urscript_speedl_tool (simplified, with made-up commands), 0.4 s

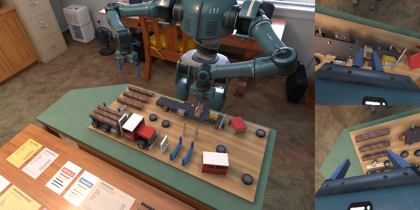R -196 657 960, 0 100 0, 87 0 -49, 110. L 177 757 765, 0 100 0, 87 0 -49, 23. Base. Camera 845, -4 69 72, 100 6 0

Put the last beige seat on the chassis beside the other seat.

right: speedl(in_tool([0.000, 0.000, 0.000, 0.00, 0.00, 0.00]), a=5)
right: rq_move(0)
left: speedl(in_tool([0.000, 0.001, 0.014, 0.00, 0.00, 0.00]), a=5)
left: rq_move(229)
set_base([0.000, 0.000, 0.000])
